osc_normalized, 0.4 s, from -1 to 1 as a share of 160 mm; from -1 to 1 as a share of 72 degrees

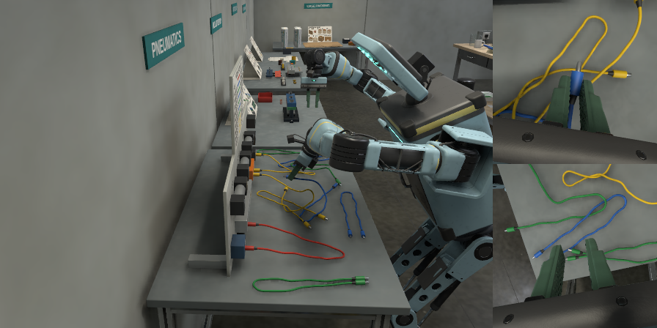R 412 -412 282, 2 25 -97, 100 -3 1, 26. L 517 -18 117, 48 -17 -86, -32 -95 1, 13. Base. Camera 595 1331 761, 6 -91 -40, -100 -6 -2

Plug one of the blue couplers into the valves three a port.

[0.000, 0.000, 0.000, 0.000, 0.000, 0.000, 0.53, 0.403, 0.192, -0.252, 0.000, 0.002, 0.217, 1.00, 0.000, 0.000, 0.000]
